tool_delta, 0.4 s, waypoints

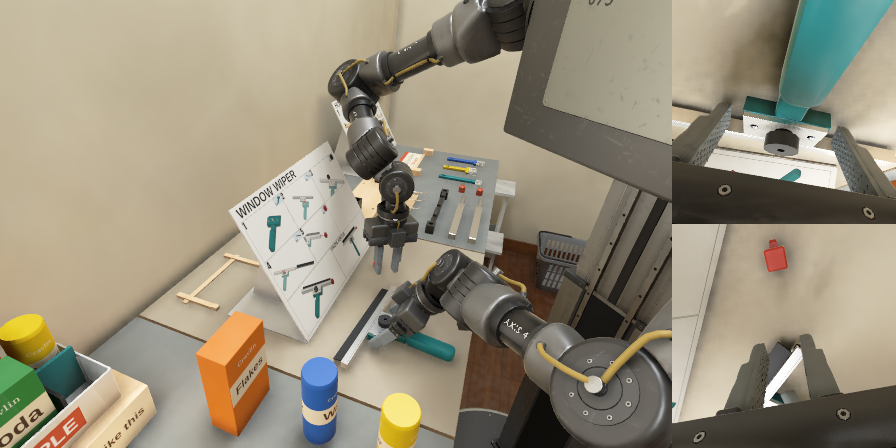R 127 537 718, -2 100 -7, 97 4 26, 30. L 114 575 572, -49 83 27, -48 0 -88, 94. Base. Camera 594, 1 51 86, 100 -2 0

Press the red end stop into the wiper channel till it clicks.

R511492504502498464500 L498500501500500500446 B500500500
